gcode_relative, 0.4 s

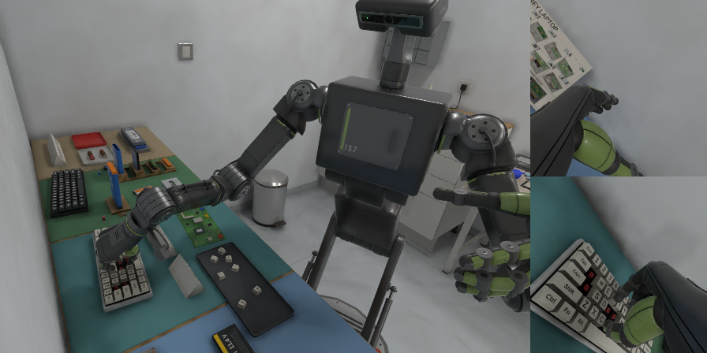R 556 -424 47, -27 -33 -90, 88 -46 -10, 17, tips 15 24 125, 15 68 125, 6 43 74, -10 40 66, -22 39 60. L 523 202 434, 33 -93 -17, -92 -35 14, 96, tips 15 12 123, 21 -106 124, 4 -106 125, -13 -107 122, -28 -104 102. Base. Camera 895 165 633, -77 -45 -46, -54 84 8

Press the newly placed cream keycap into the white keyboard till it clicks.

T1 G91 G1 X-0.1 Y-0.7 Z-10.3 A0.0 B0.0 C0.0 S17.9
T1 M100 (index) 0.3 2.4 0.8
T2 G91 G1 X-0.5 Y0.5 Z0.1 A-0.1 B-0.1 C0.0 S96.0
